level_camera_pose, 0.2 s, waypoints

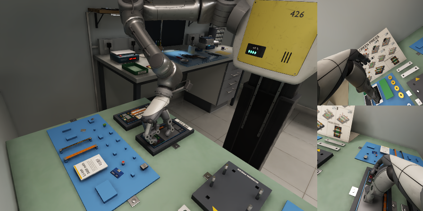R 39 403 465, 29 93 -25, -78 8 -62, 25, tips 15 21 122, 18 76 121, 6 47 80, -11 43 71. L 255 117 106, 0 100 0, 76 0 66, 104, tips 9 10 133, 25 -112 135, 7 -113 135, -11 -113 131. Base. Camera 1229, 4 50 87, 100 -7 0
R510601366529593475422508438025t500500500i500500500m500500500r500500500 L564529276500600500576500566104t500500500i500500500m500500500r500500500 B500500500

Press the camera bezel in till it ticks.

R510603367530593476422509438028i498507505m500500499 L563529276
